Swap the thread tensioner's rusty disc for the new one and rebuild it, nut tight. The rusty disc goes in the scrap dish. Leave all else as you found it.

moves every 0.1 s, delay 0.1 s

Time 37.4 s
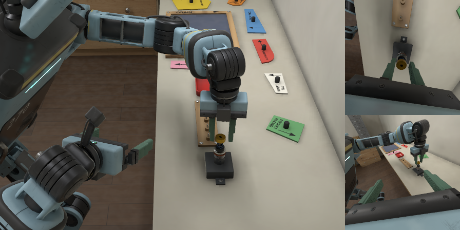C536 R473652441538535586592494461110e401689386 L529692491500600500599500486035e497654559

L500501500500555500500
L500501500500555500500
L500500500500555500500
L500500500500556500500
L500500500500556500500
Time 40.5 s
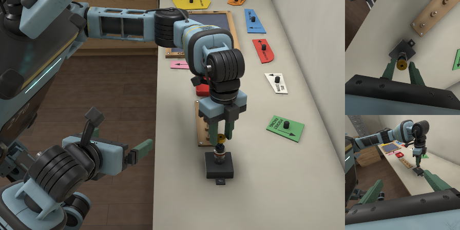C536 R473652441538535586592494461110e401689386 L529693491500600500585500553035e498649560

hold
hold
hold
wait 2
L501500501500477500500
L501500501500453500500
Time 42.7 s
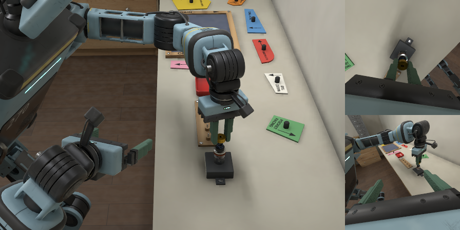C536 R472651441538535586592494461110e401689386 L529693490500600500410500457024e497651559

L502499501500442499500
L502499501501442499500
L502499501501443500500
L502499501501443500500
L502499502501443499500
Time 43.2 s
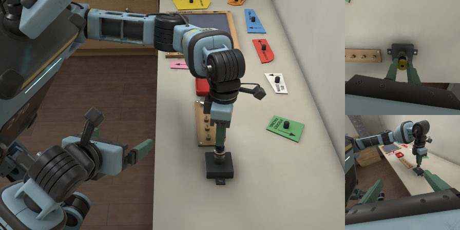C536 R473652441538535586592494461110e401689386 L529693490499600500491500400024e497653559

L502499501501443499500
L502498501501442499500
L502498501501442499500
L502498501501442500500
L502497501500443500500
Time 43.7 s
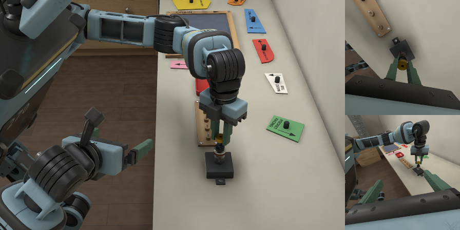C536 R473652441538535586592494461110e401689386 L529693490500600500582500442024e497654559

L502497501500447499500
L502497501501466499500
L502497501500486500500
hold
hold
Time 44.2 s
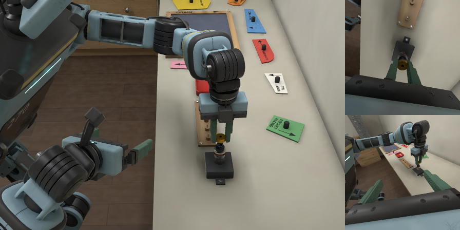C536 R473652441538535586592494461110e401689386 L529693491499600500599501510024e497655559

L502497501500506499511
L502497501500516499500
L500499500500532500500
L499501500500546500500
L499501500500554500500
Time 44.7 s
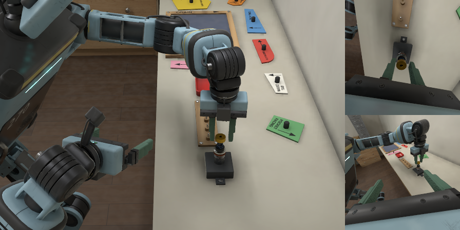C536 R473652441538535586592494461110e401689386 L529692491500600500599500486035e497654559

L500500500500556500500
L500500500500555500500
L500501500500555500500
L500501500500555500500
L500500500500555500500
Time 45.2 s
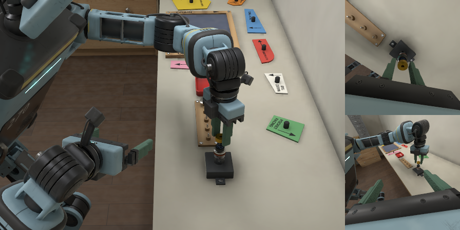C536 R473652441538535586592494461110e401689386 L529693491500600500541500409035e497653559

L500500500500555500500
L500501500500555500500
L500501500500556500500
L500500500500556500500
L500500500500555500500
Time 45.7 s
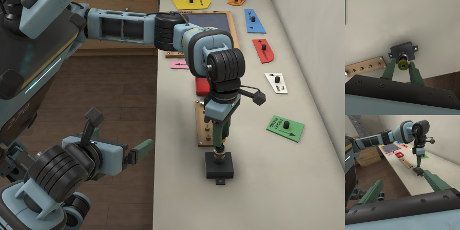C536 R473652441538535586592494461110e401689386 L529693491500600500444500417035e497652559

L500500500500555500500
L500500500500555500500
L500500500499555500500
L500500500499555501500
L500500500500555500500
